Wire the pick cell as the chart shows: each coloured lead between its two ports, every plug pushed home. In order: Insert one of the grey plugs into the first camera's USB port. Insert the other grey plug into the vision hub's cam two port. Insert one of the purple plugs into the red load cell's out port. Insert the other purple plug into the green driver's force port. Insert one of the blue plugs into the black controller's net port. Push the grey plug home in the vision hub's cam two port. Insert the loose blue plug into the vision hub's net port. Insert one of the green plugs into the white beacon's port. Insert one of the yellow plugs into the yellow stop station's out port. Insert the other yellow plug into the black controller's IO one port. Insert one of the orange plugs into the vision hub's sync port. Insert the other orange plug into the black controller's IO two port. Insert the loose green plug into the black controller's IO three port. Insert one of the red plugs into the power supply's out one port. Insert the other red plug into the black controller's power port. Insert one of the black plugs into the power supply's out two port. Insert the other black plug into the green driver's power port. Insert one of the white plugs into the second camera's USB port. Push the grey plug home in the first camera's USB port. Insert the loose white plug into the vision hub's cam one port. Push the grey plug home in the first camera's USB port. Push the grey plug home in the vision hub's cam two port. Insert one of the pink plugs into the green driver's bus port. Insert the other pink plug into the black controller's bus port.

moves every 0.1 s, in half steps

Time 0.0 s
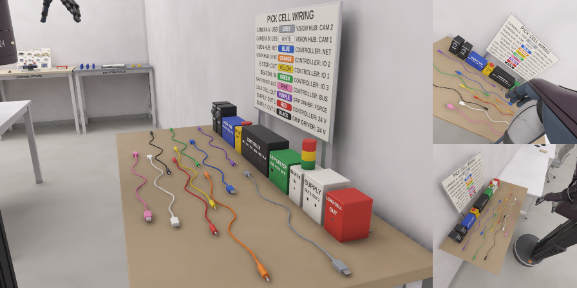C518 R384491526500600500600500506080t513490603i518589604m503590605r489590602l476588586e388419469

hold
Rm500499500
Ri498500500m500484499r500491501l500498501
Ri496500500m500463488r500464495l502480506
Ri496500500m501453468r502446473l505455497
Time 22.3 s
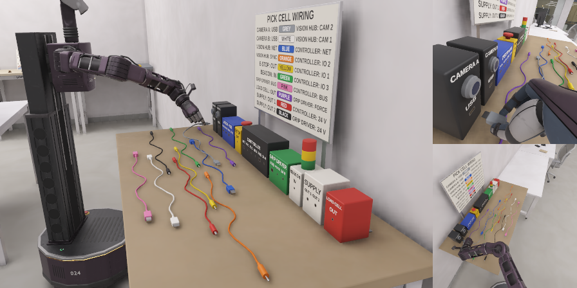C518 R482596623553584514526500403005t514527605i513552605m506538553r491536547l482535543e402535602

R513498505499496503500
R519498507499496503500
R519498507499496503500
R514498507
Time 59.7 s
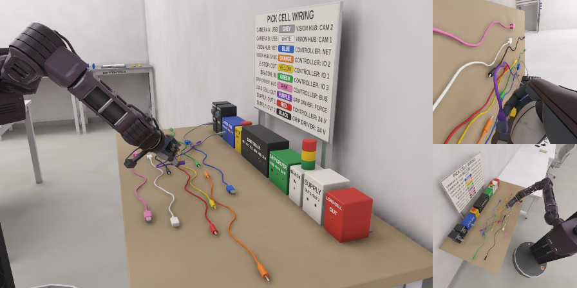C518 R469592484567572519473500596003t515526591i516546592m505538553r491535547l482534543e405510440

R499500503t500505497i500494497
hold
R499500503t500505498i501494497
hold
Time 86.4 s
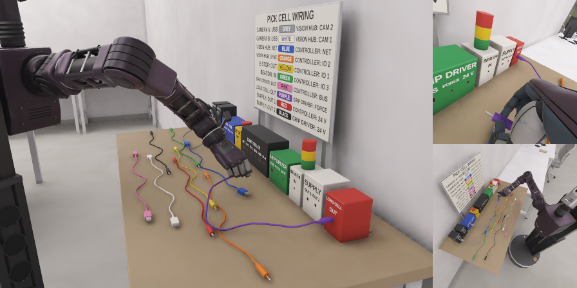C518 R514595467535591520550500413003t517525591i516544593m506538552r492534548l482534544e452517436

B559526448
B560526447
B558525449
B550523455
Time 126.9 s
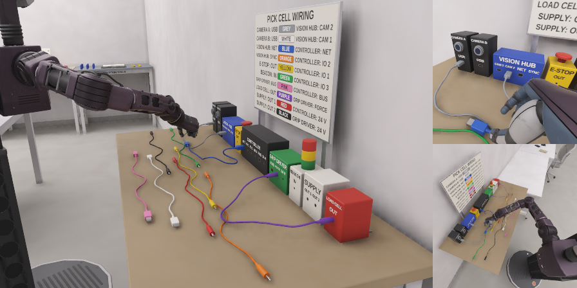C518 R469593567484581556596500527015t513520605i512558606m506537562r491534556l482533550e416540482

hold
hold
R496496506
hold
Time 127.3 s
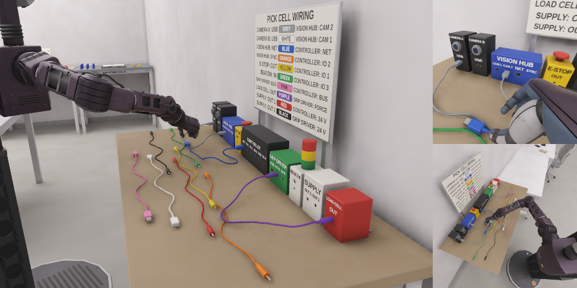C518 R470593565484581556596500527015t513520605i512558606m506537562r491534556l482533550e416540482

hold
hold
R495504513500502500500t500506500i501493500
R489510529
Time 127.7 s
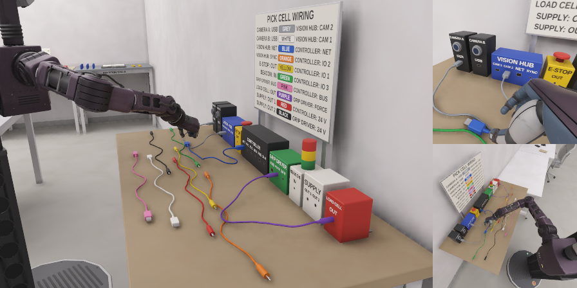C518 R470593566484581557596500527013t513521605i513557606m506537562r491534556l482533550e416540482

R486518546500504500500t500506500
R484524553500506500500t500504499i500495499
R482530558t500502500i499500500
R482530557499504498500
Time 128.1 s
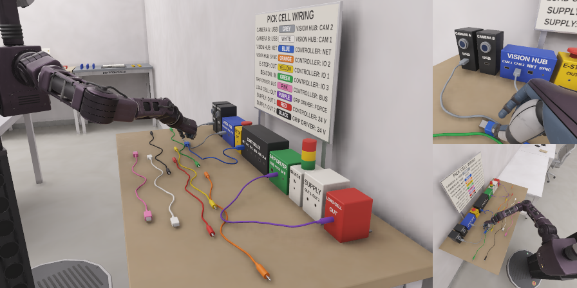C518 R467598575485581557597501524003t513527604i513550605m506537562r491534556l482533550e417550487

R486526548
R490522535
R493518523
R494516516
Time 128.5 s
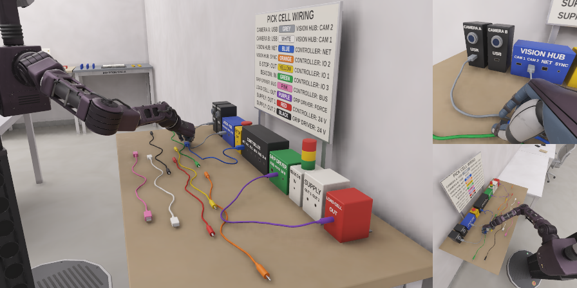C518 R465603583486581557597500523004t513527605i513552606m506537563r491534556l482533550e418558492

R496514511
R495512509t500495500i500505500
R496508506t500492500i500508500
hold
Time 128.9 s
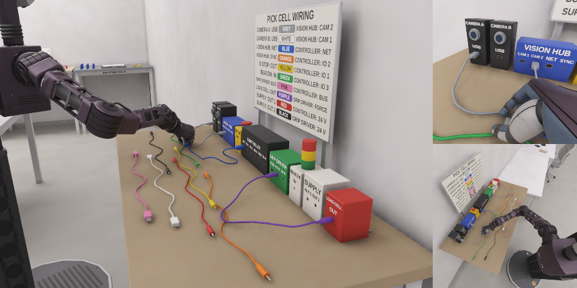C518 R465605584486581557597500523008t513525604i513555606m506537563r491534556l482533550e417561494

Rt499493500
Rt499494500
Rt498494500
hold
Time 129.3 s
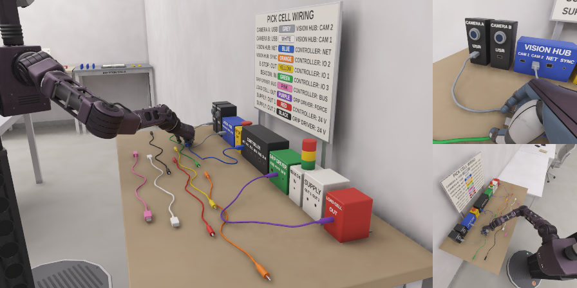C518 R465605584486581557597500523015t514520604i513559606m506537563r491534556l482533550e417561494

R499500503
R503500501t498496501
R503500492t498496501
R505500482t498497501
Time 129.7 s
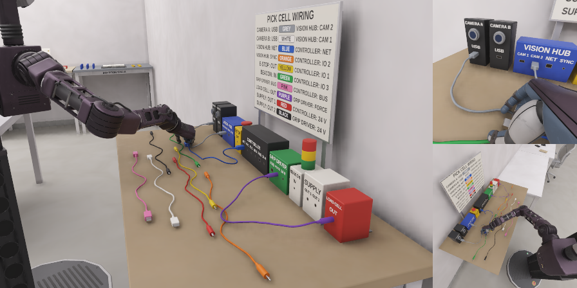C518 R465605583486581557597500523019t514517605i513559606m506537563r491534556l482533550e417561494

R504500474t497499500
R506500473t496500500
R506500473t496501500
R506500473t496501500
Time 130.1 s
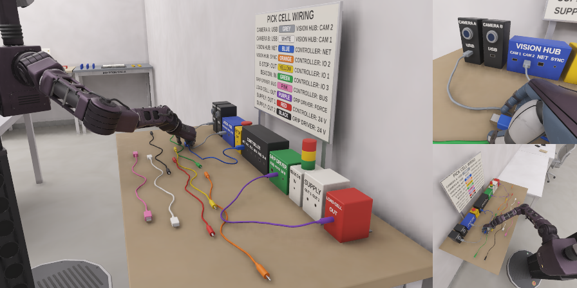C518 R467605579486581557597500523019t514517605i513559606m506537563r491534556l482533550e417557491

R506500473t496502499
R506502475
R503504483t496502499
R501506493500500500500
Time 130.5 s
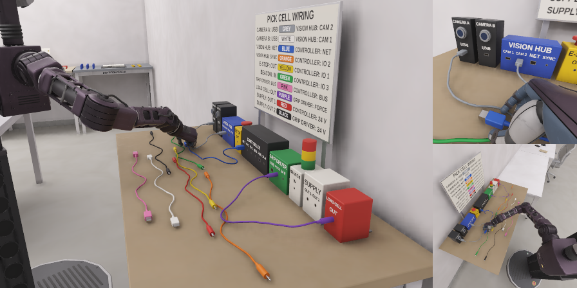C518 R468605574486581557597500523016t514519604i513560606m506537563r491534556l482533550e416554488

R499508498t495501500
Ri499500499
hold
Rt498504500i500494500
